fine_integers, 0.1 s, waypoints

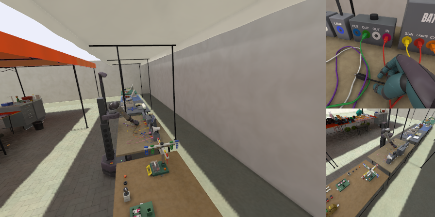R 407 -66 14, 4 56 -83, 100 -6 0, 6, tips 16 32 124, 16 63 125, 6 43 74, -10 40 66, -21 39 59. Base. Camera 226 -2296 882, 28 92 -27, 95 -30 -5
40654,-6593,1417,-19482,-18293,-6017,569,1629,3218,12440,1561,6254,12530,637,4321,7438,-981,4011,6634,-2078,3916,5950,0,0,0

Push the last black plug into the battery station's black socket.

40610,-6539,1394,-19490,-18300,-6015,652,1457,3360,12437,1553,6064,12532,645,4351,7390,-990,4008,6574,-2107,3909,5862,-13,-52,0
